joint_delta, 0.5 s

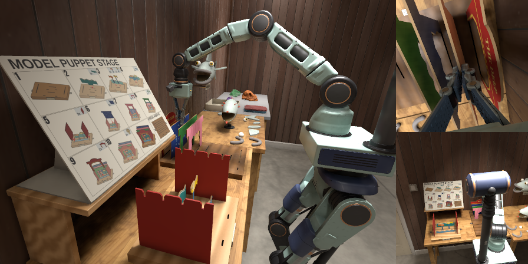R joints 14 48 12 70 -10 61 -91, 647 -79 155, 2 0 -100, 100 -1 2, 3. Torso joints 401. Base. Camera 302 857 448, 25 -91 -33, -96 -27 3

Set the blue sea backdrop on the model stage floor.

R502466506478505554497497
